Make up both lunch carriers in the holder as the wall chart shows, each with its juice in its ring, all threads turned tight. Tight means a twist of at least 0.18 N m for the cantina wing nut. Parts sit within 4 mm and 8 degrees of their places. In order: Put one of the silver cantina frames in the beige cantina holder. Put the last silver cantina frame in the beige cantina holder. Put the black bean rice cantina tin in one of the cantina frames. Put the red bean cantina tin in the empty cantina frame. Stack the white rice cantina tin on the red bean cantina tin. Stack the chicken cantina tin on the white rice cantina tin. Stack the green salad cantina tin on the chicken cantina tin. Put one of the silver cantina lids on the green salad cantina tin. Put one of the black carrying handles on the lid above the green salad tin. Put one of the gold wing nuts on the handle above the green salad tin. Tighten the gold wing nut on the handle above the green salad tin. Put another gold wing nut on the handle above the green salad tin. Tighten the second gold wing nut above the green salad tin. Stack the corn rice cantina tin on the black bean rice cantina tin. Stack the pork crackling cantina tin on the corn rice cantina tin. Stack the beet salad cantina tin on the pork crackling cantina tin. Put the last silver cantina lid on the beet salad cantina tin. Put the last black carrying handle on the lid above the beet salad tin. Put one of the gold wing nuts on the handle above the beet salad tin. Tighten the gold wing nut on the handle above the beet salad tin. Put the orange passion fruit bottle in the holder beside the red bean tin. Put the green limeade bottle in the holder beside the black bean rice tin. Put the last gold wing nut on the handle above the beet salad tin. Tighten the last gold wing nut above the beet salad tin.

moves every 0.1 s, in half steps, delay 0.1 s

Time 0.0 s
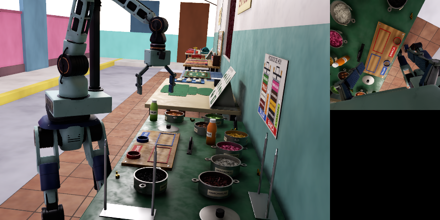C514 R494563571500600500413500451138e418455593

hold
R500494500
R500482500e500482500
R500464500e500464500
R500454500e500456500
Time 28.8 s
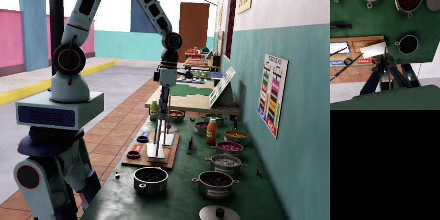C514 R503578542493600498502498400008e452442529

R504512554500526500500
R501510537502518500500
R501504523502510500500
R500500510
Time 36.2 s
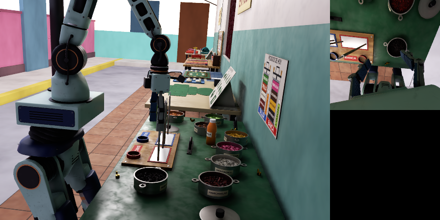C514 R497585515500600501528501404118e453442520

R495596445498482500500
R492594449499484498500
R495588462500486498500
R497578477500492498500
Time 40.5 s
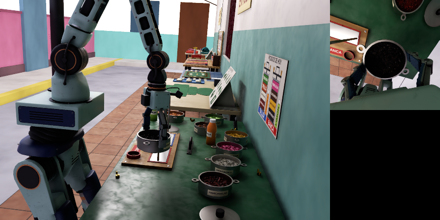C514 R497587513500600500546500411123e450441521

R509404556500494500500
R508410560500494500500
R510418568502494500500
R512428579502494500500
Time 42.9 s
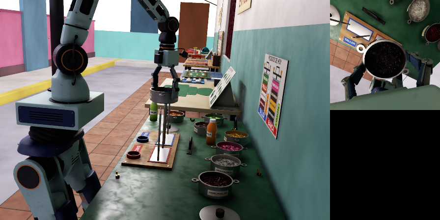C514 R504565568500600500561500421123e445441532

R498550500
R498548500
R498540500
R500530500
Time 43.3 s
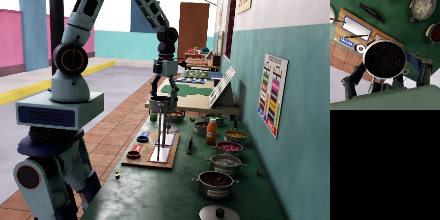C514 R503575568500600500561500421123e451443536

R500522500
R500510500
hold
hold
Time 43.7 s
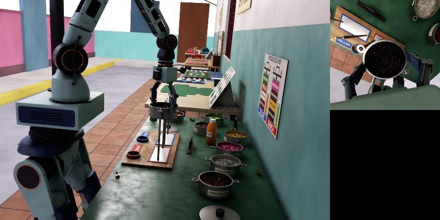C514 R503579569500600500561500421123e454445537

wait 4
R500498498
R500500498
R500504500
R500510500
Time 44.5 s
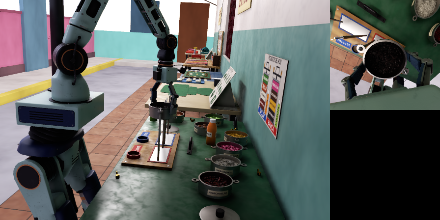C514 R503580568500600500561500421123e454445537

R500512500
R500510500
hold
R498500500
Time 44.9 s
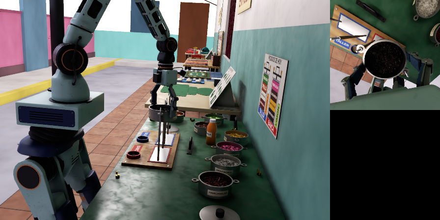C514 R504582568500600500561500421123e456446538

hold
R500498500
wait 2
R500522500
R500550500
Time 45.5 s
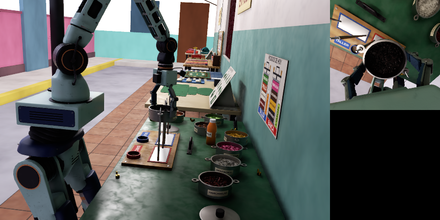C514 R504583568500600500561500421123e457446538

R500568500
R500574500
R498576500
R498576500
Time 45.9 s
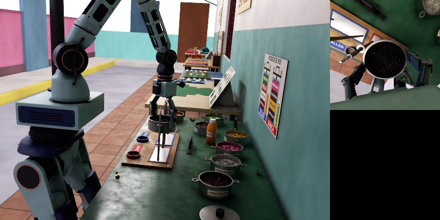C514 R504599568500600500561500421123e468454545

R500576500
R500574500
R498564500
R498550500
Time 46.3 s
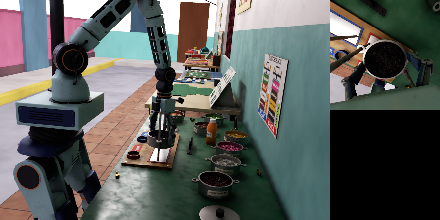C514 R503616568500600500561500421123e478465551

R500532500
R500520500
R500508500
hold
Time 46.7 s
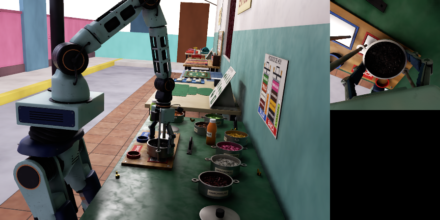C514 R504623569500600500561500421123e481470554

hold
R500502500500500500515
hold
hold
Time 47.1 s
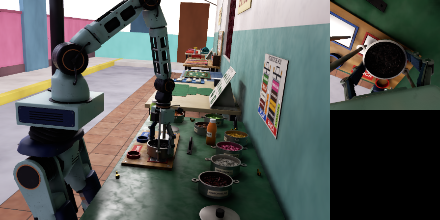C514 R504623569500600500561500421138e481470554

hold
hold
hold
R498474500
R500446500
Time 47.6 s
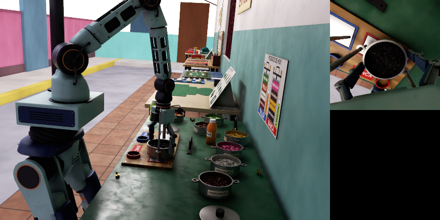C514 R504621569500600500561500421138e480468553

R500426500
R500418500
R502414500
R505418495500502502500
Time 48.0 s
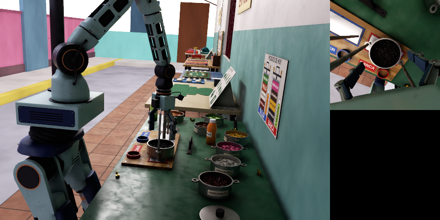C514 R504604569500600500561500421138e470456546

R515440479500510502500
R530470462500518500500
R545498439500526500500
R555514423500534502500
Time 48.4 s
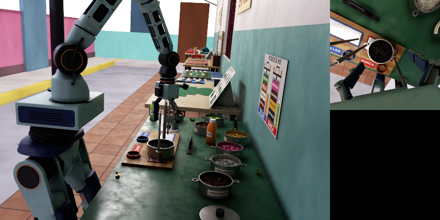C514 R509596560500600500551500414138e467452539

R561524416500538502500
R561526416500536500500
R561526416499536498500
R562526414499538498500
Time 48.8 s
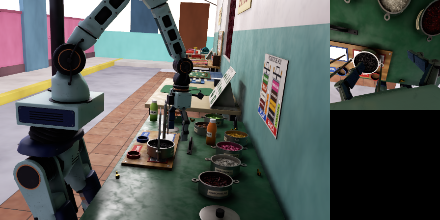C514 R523601542500600500525500403138e477457532

R561530416500538500500
R559532415500536500500
R559532415499536498500
R559530417499536498500
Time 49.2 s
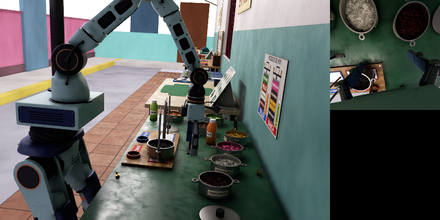C514 R536608523499600500496500400138e487466524

R561530418499536498500
R559530417498536500500
R553528426500532500500
R543522440500526498500
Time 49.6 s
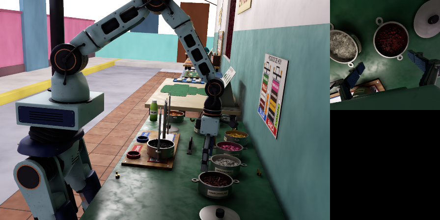C514 R548614506499600500470500405138e495476517

R531516458499518498500e517528490
R521510474499510498500e511518498
R509504490
hold
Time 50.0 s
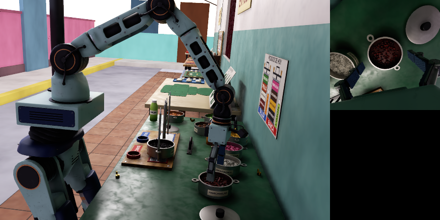C514 R553617499499600500461500408138e498481515

hold
R500500500
hold
R500500500500502500500
hold
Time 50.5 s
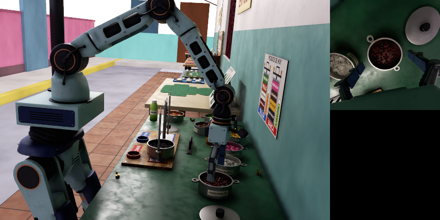C514 R553616499500600500461500408138e498481515

hold
hold
R502518500
R502534499500502500500
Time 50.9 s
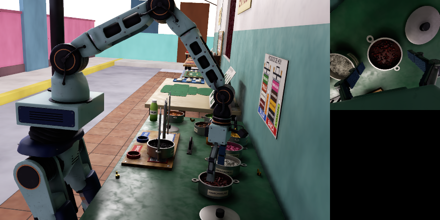C514 R553618499500600500461500408138e498482515

R502542499
R500536500
R500528500
R500520500
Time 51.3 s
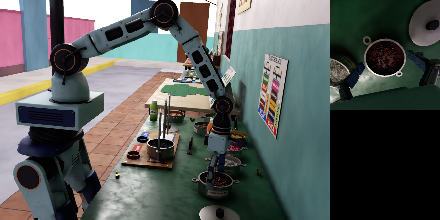C514 R554626499500600500460500408138e501487514

R500512500
hold
hold
R500500500500500500460
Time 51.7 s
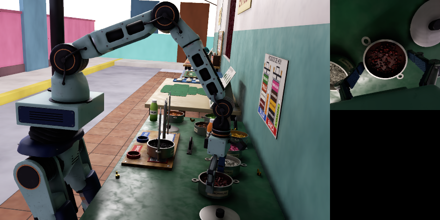C514 R554627499500600500460500408138e502488514

R500500500500500500460
R500500500500500500460
R500500500500500500460
R500500500500500500490
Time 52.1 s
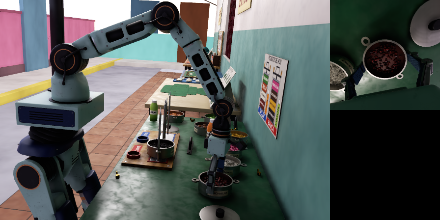C514 R554627499500600500460500408123e502488514

R500500500500500500490
R500500500500500500490
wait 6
R500476500
R500450502
R496428516500494500500
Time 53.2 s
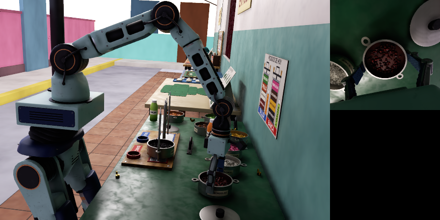C514 R554622499500600500460500408123e500485515

R485422536500488500500
R480428559500480500500
R473436578500474500500
R469442585500472502500
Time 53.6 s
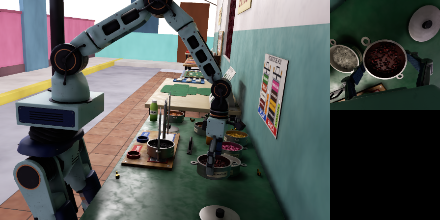C514 R549607511501600500473500404123e492472521

R469442585500470502500
R470442583501472502500
R470442583502472500500
R470442583500472500500
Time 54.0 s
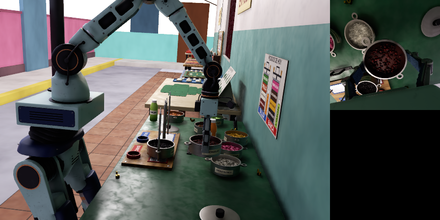C514 R544596527500600500492500400123e482462529

R470442583500472502500
R470442583500472502500
R470442583502472500500
R470440581502472500500
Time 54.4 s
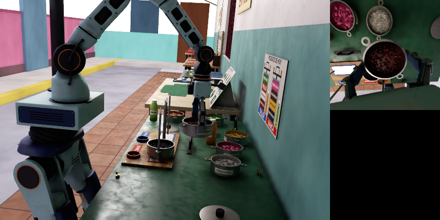C514 R537584546500600500514500401123e472454534

R470438581500472500500
R472438582500472500500
R470440581500472500500
R469446585502472500500
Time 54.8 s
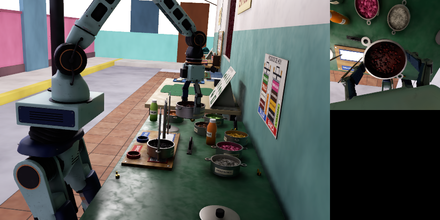C514 R529569566500600500537499407123e463449538

R469452587502472500500
R468462591500470502500
R465472595500468502500
R464488598502466500500
